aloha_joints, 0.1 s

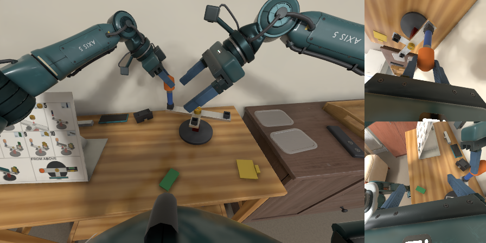R joints 103 50 -84 111 -54 59 -31, 412 -50 305, 1 74 -67, 100 -1 1, 108. L joints 92 17 -77 63 -76 73 144, 597 -9 241, 12 -56 -82, 99 17 3, 40. Torso joints 354. Base. Head -6 43. Camera 112 -8 488, 73 -7 -68, -10 -100 0
[1.611, 0.296, -1.347, 1.091, -1.322, 1.282, 2.508, 0.36, 1.789, 0.881, -1.460, 1.940, -0.941, 1.033, -0.543, 0.98, 0.354, 0.000, 0.000, 0.000, -0.099, 0.750]

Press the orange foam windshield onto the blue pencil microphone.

[1.588, 0.302, -1.355, 1.105, -1.332, 1.260, 2.505, 0.27, 1.790, 0.881, -1.460, 1.940, -0.941, 1.033, -0.543, 0.98, 0.354, 0.000, 0.000, 0.000, -0.097, 0.750]
